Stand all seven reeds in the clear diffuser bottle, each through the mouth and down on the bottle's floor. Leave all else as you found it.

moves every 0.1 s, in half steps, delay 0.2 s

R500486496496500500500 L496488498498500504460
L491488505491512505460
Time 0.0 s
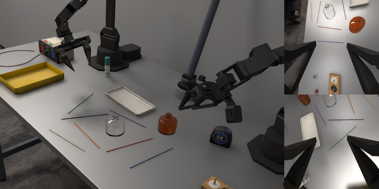C530 R449647559540577450411519457066 L543636473441577524569532565066

L481490512477532507461
L465496530459562509500
L450504550445590511500
L438514568439608511500
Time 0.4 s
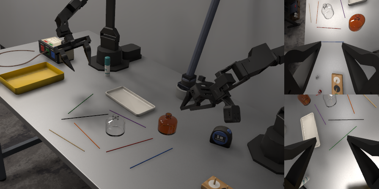C530 R449647559540577450412519457066 L542636474443578525574537556040

L431522577437618512500
L425528583439622513500
L424532586441622515500
L422534590444624517500
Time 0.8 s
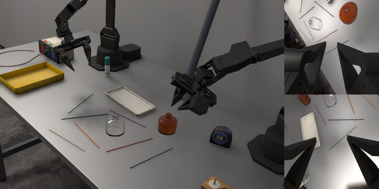C530 R449647559540577450412519457066 L534641484455585528587549490024

L420534592444624519500
L417536595446626521500
L415538595448626522500
L411544597450626522500
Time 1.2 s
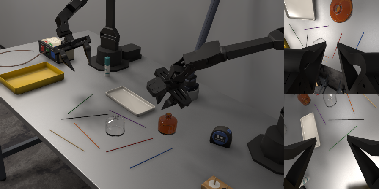C530 R449647559540577450412519457066 L523649498469591527551540424024

R497486494 L409552602451626524500
L413562601454620522500
L421570596458612517500
L436564574469584512500
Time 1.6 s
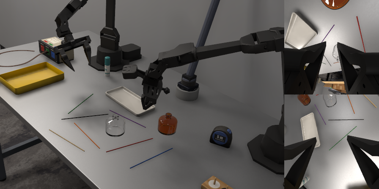C530 R449647559540577450412519457066 L510659513477595520482516403024

L454550550481550506500
L469528526
L479506513498508504500
hold
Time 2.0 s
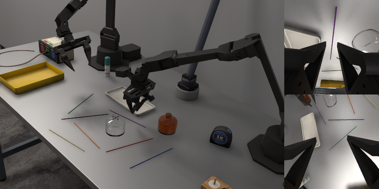C530 R449647559540577450412519457066 L502673524481597513441500419024

hold
L485482506501502506496
L478496503505500507500
L472514499507498507496
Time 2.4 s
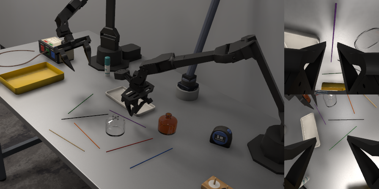C530 R449647559540577450412519457066 L502675524482598512440499420024

L476526499507498505500
L483530496502496502500
L490520497502498502500
L490508501500500504484
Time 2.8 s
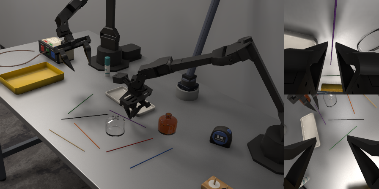C530 R449647559540577450412519457066 L500680524482597514440501420016

hold
L495500509
hold
hold
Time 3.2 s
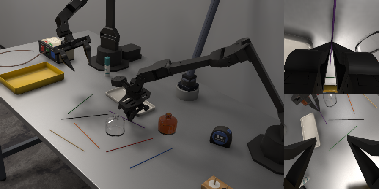C530 R449647559540577450412519457066 L499681523481597514441500419002

R498486486490482515460 L491460507503500508500
R501486478481460528460 L484418504504502516500
R503490461473432546460 L484372498499508526500
R510494448469410558500 L481332494488520538500
R512498436467398562500 L486332488463544543500
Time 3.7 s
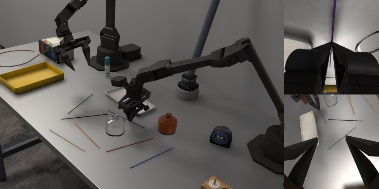C530 R449647558540577451414512450055 L499681523481597514441500419002

R513500428467394564500 L492358485435566542500
R513502422467392562500 L498382486414580537500
R513502420465390563500 L498394486403584532500
R514502418465388561500 L498398480397582529500
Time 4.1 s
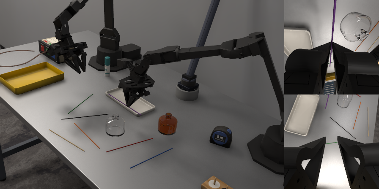C530 R450649550538583459453479414024 L497662520466594504429477433002

R514502416465388561500 L497398474394578525500
R516504413467388558500 L495398472390576521500
R518506411469388558500 L495398472387572516500
R517506409469388558500 L492398471383568514500
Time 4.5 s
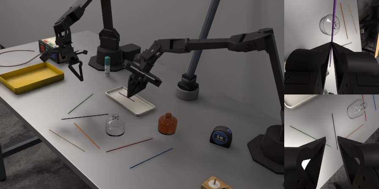C530 R452652539532588466522458412024 L497652517449582473416446494002

R519508407471388558500 L490400467382562510500
R519510405471386558500 L481410460382556506500
R519512405473386558500 L472424455388546503500
R519514405475386557500 L469436461420528506500
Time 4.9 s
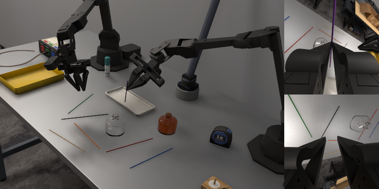C530 R454656526524593470580464452024 L496642512431555452428461558002

R519518403477386557500 L468448468
R519528407481390557500 L475466477483502508500
R520538413486400552500
R516538434490430537500
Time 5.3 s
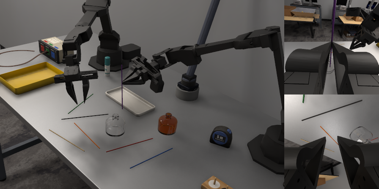C530 R456662513513595471598491516024 L492634507421530446443496582002

R511530454494462521500 L492474499
R503510471495484509500 L494474499501500506500
hold
hold
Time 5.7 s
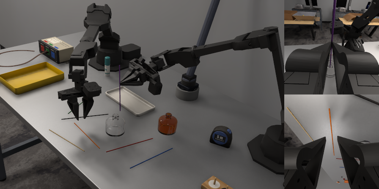C530 R459672503505596472581513557024 L490634505421528446443498582002

hold
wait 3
R503498490496500498496 L481478494501502506500
R507520489496502498492 L471482491501502508500
R507530489 L468488488
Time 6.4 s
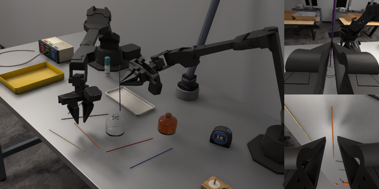C530 R459674502504596473579513559024 L490634505421528446443498582002

R507530491 L474494487
R507518493 L485500490503500506500
R509506493498500498484 L493506495500502504500
R509494493 L498512500
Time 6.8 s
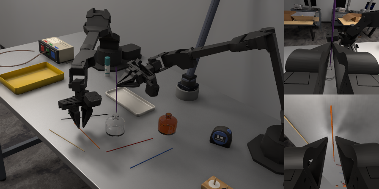C530 R459679501504596472580513559016 L487636504420527446444498583002

R505490491496500500500 L502524502
L502532502
L500536502
L500538498500500500500
